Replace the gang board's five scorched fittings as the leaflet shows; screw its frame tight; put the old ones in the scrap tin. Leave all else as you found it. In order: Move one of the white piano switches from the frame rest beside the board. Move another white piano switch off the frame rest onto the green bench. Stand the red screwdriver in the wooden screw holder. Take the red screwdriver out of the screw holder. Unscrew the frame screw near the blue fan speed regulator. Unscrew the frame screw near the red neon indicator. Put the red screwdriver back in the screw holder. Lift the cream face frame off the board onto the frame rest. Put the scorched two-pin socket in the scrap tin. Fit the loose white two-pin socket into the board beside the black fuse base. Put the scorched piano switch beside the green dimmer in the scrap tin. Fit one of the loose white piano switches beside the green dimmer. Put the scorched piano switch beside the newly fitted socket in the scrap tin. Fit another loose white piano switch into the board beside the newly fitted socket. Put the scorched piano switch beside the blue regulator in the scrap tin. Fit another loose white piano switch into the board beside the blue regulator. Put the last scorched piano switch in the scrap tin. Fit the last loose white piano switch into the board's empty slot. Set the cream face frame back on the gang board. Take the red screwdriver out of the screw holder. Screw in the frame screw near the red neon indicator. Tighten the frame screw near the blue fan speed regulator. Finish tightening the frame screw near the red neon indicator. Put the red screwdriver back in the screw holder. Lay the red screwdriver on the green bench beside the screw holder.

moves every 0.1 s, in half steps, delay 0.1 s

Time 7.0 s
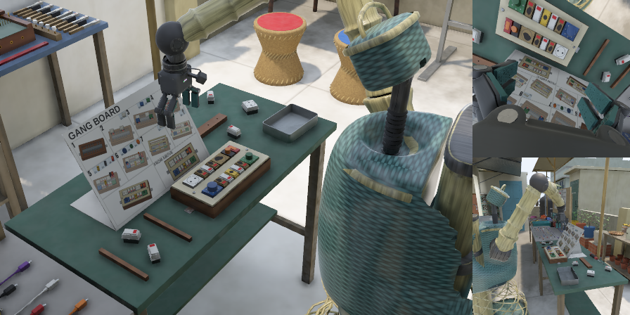C536 R460711602500600500452500412112e568617639

hold
R500496500
R500488500e500488500
R500478500e500476500
R501468498e500466500
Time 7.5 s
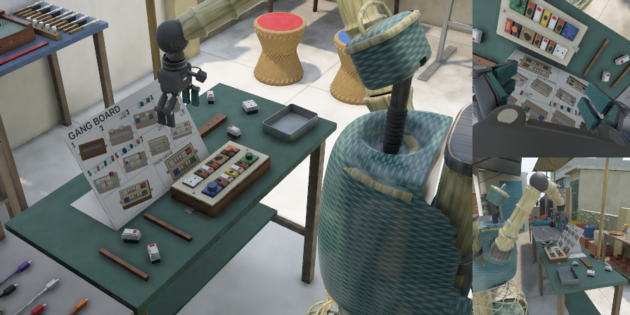C536 R460709602500600500452500412112e569616639

R501458498e500462500
R498448499e503456500
R500448500e502456497
R500454500e501458498
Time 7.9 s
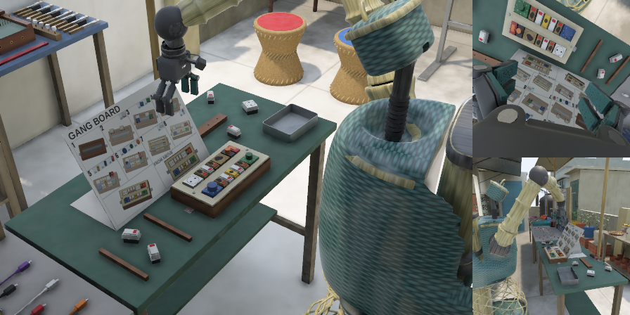C536 R460699602499600500452499412112e569607639

R500460500e500460500
R500464500e499460502
R501462498e499460502
R501458498e500458500
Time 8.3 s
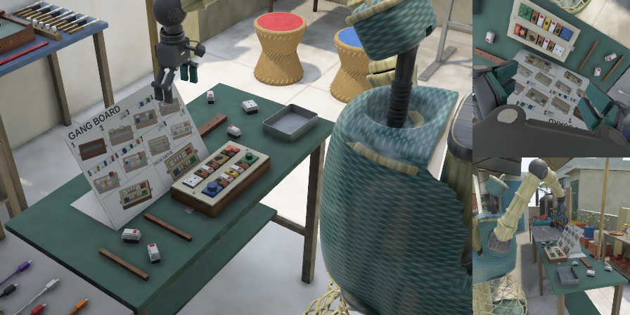C536 R460690602500600500452500412112e569598639

R500456500e501458498
R500460500e500460500
R500464500e497460500
R498458499e500458500
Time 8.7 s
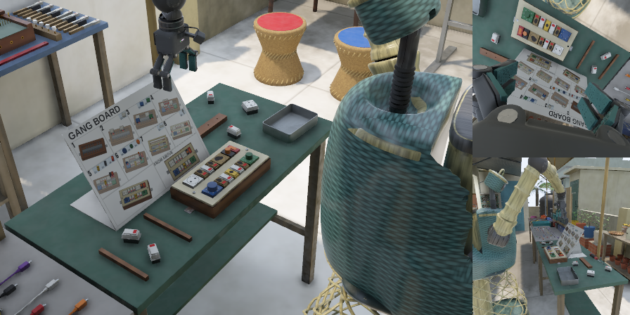C536 R460681602500600500452500412112e569589639

R498456499e500458500
R501458498e500458500
R501458498e500458500
R500460500e500458500
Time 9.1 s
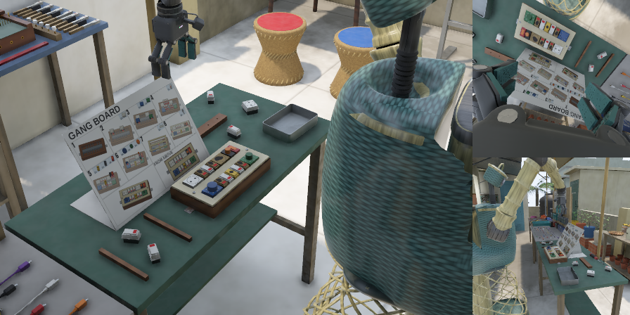C536 R460672602500600500452500412112e569580639

R500458500e500458500
R500460500e500458500
R500466500e497460500
R501476498e496466502
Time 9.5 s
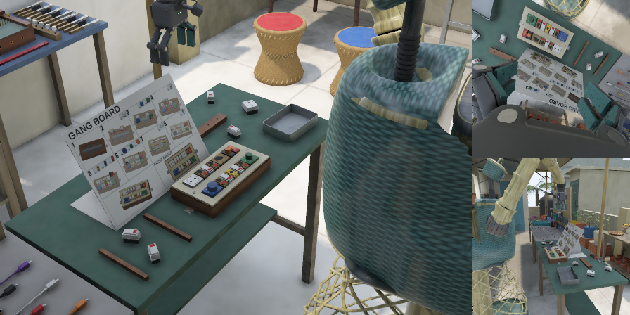C536 R460663602500600500452500412112e569571639

R498486499e497480500
Re500494500
R500498500
hold
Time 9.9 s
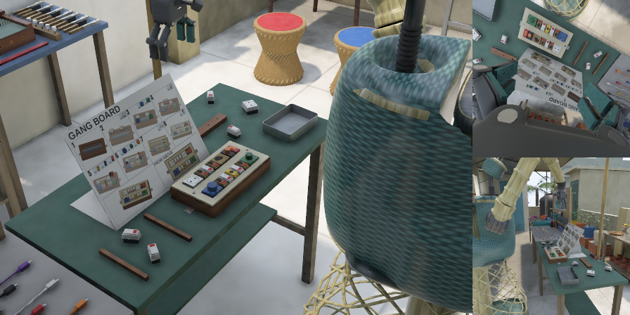C536 R460661602500600500452500412112e568566639

hold
hold
B496500500
B483500500
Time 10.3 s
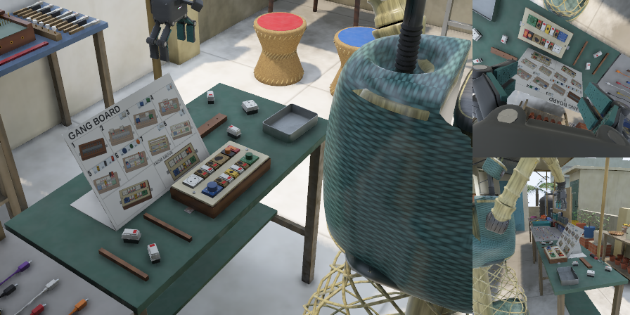C536 R460661602500600500452500412112e568567639

B470500500
B464500500
B469500500
B483500500
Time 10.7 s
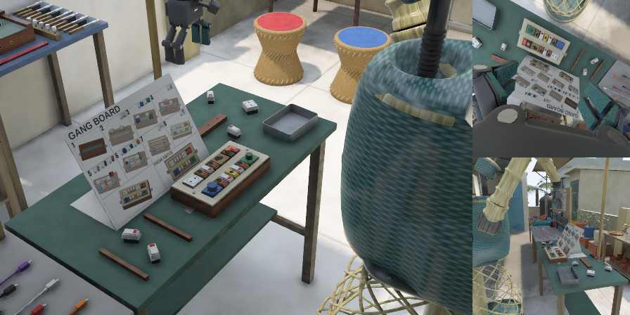C536 R472660595499600500452500412112e578567634

hold
hold
hold
hold
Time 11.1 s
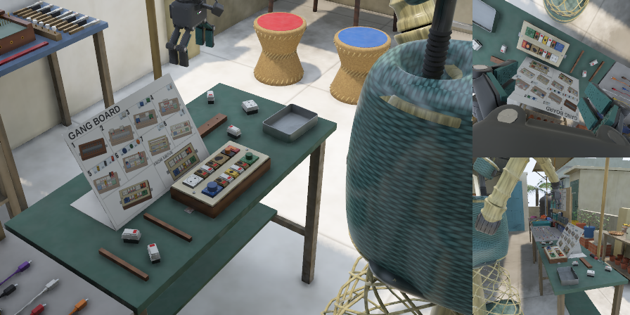C536 R472661595500600500452500412112e582567632

hold
hold
hold
hold
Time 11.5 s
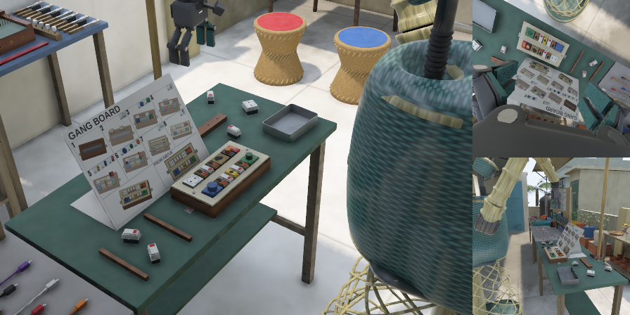C536 R473661595500600500452500412112e582567632

hold
R488522486504486498460
R476544476508472499460
R470556466510466497460
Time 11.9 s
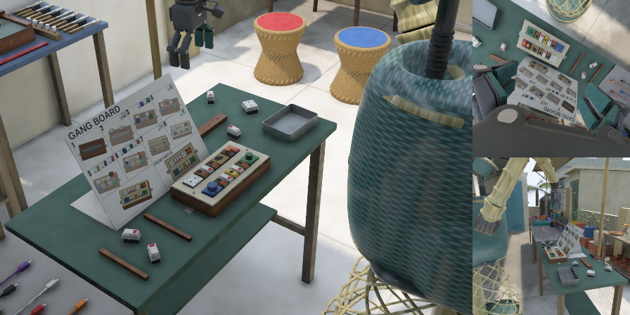C536 R472664593500600502458502409108e580567631

R471554465510464497460
R473554466510464497482e438524481
R471554468510464497500e438526481
R469556468511466495500e438526476
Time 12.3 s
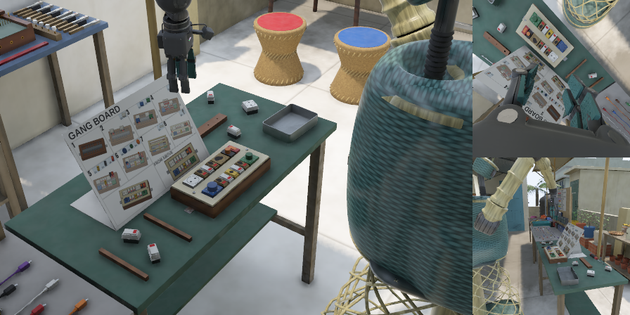C536 R465676586502600509484510402058e567571627

R470554466511466495500
R470554466509464494500
R471554468507464493500
R471554468509466491500
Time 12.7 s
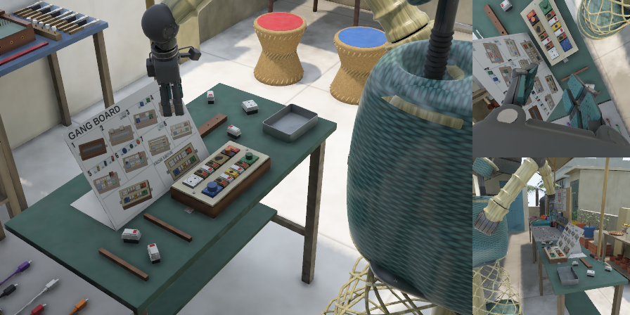C536 R458688579503598517511517402058e553577621

R471554468510466492500e443536470
R473554466510466492500
R471554468509466491500
R470554469508466489500
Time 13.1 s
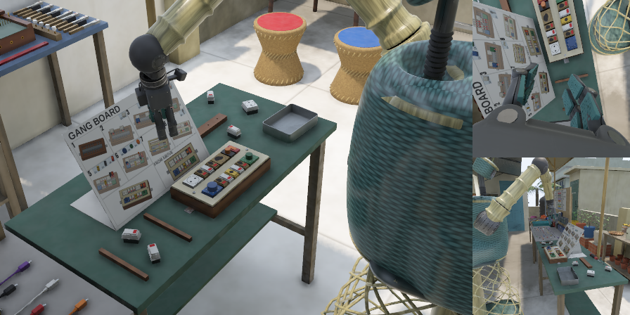C536 R452700572504597525537522410058e541585614

R470554466508466489500
R470554466508466489500e447546468
R471554468508466489500e449548469
R471554468508466489500e450550463
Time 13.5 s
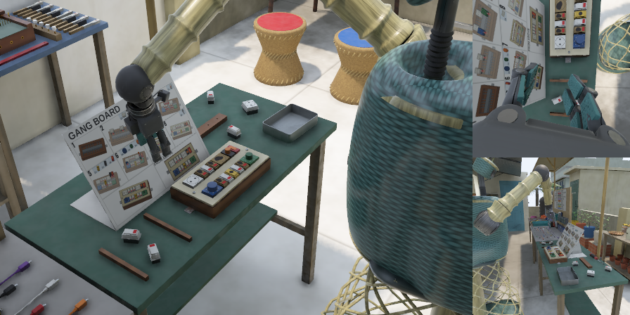C536 R445712565506594532561522424058e528595606

R471554468509466487500e454550458
R470554466508468486500e456554459
R470554466508468486500e457554457
R471554468508468486500e460556457
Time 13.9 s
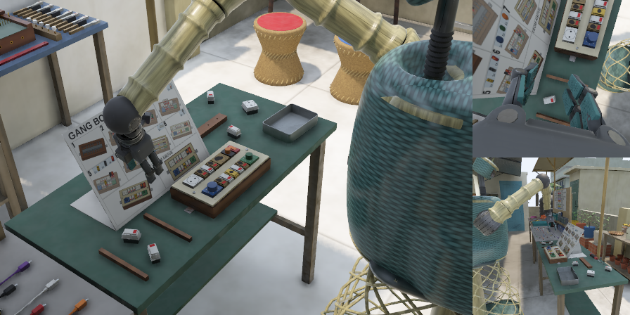C536 R439724557507592540580519443058e518606598

R471554468509468484500e460562460
R471554468509468484500e456578479
R471554468507468483500e455594498
R470556469507468483500e457606502
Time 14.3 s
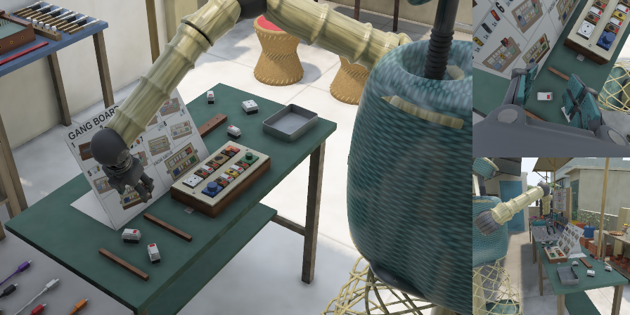C536 R432736550508588547593510465058e508621590

R474556472506472485500e462606498
R482552477505480489500e474580492
R488544486505486493500e483560493
R495524494e491534499
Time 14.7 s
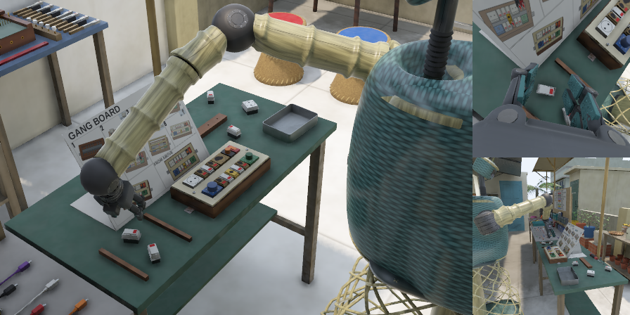C536 R427748545509585552599501483058e500642589

hold
hold
R502500501
R502504501
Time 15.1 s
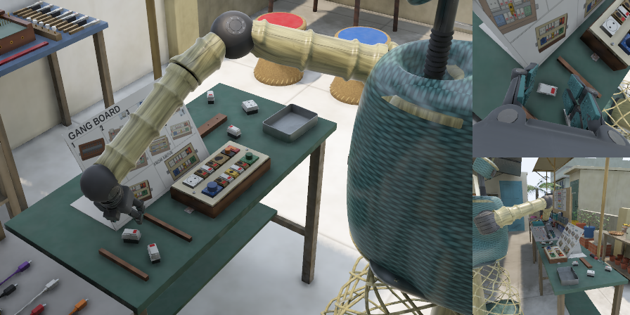C536 R427750544508585553599500485058e499646589

R502516501
R504528501498498499500
R506536499
R503538500500498500500e496524502
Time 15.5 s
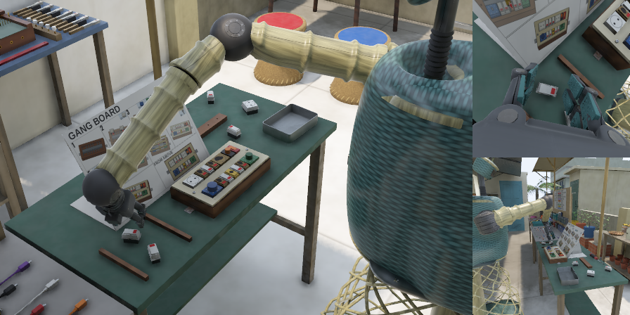C536 R428754545508585552599500485058e499648589

R502534501e493538510
R500530500e495546521
R500518500e497532515
hold
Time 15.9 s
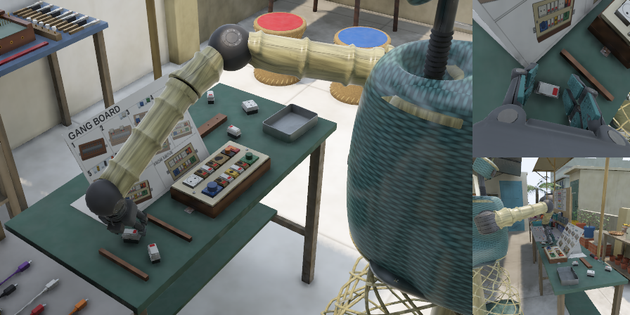C536 R428761545508585552599500486058e498656591

hold
R501500498500500500460
R500500500500500500460
R500500500500500500460
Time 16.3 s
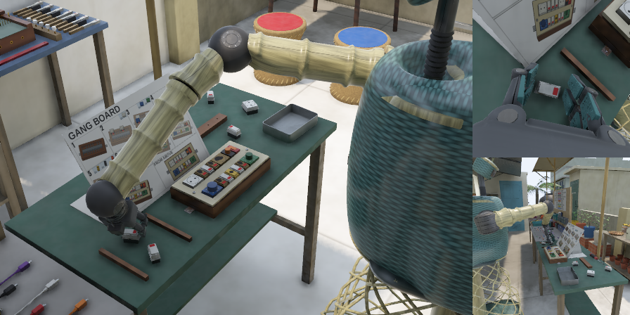C536 R428761545508585552599500486053e497657592

R500498500500500500460
R502500501500500500490
R502500501500500500490
R500500500500500500490
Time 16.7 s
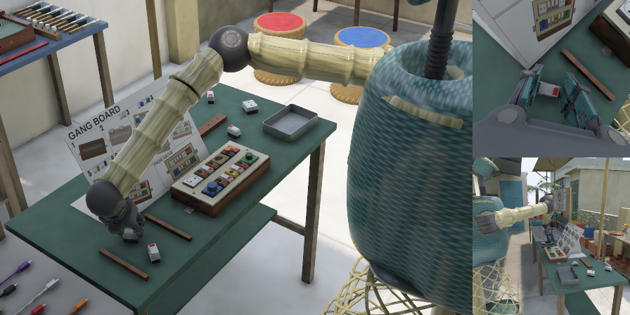C536 R428761545508585552599500486040e497657592

hold
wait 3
R502472501
R507446507
R524442524499504502500e513456541
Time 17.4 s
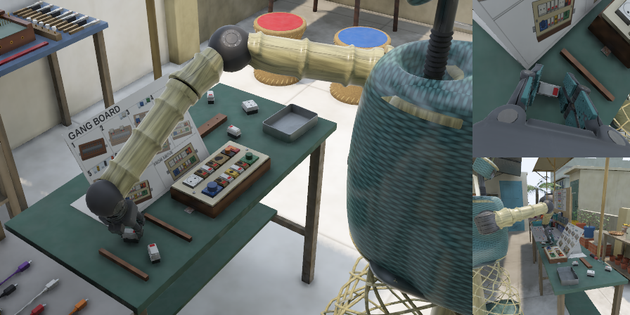C536 R428760545508585553599500486040e498655592

R544458546497508500500
R556470566498510499500
R566476576498512499500e531456585
R572480578498512499500e534464590
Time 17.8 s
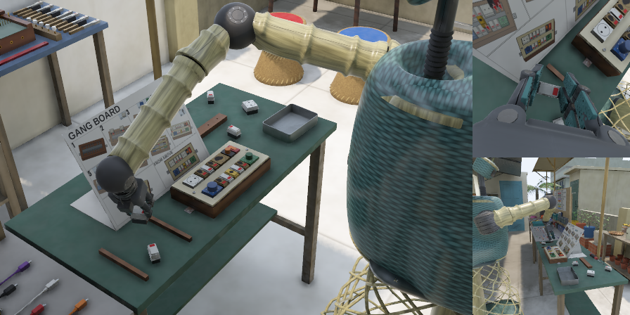C536 R436750554509585551598501482040e502644604

R573482581500512497500e538464588
R574484582501512498500e540466582
R573484581500512500500e544466583
R574484579498514499500e548468581
